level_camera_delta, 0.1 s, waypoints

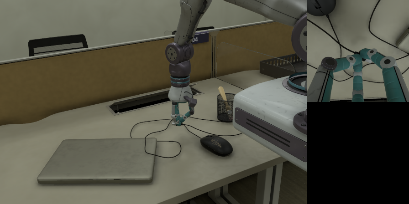R 62 436 877, -1 100 1, -98 -1 18, 3, tips 0 0 117, 10 6 124, -11 6 123. Camera 500, -2 38 92, 100 6 0

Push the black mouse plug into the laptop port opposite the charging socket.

R487499471499494499497t500501499i481489487m518489488
